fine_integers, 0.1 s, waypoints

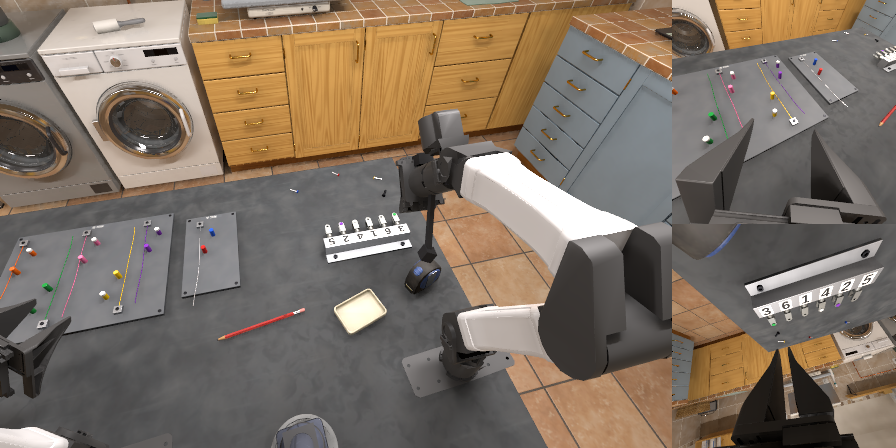R 343 -302 119, 64 3 -76, 8 99 11, 11. L 304 366 110, 69 -51 -52, -63 -77 -7, 75. Camera -86 -22 642, 63 -19 -76, -29 -96 0
34260,-30164,11909,1459,24392,948,1125,30443,36643,10978,23561,-8911,13682,7500

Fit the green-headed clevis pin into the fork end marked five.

36970,-30011,11299,1597,25319,624,1127,30443,36644,10977,23561,-8911,13682,7500
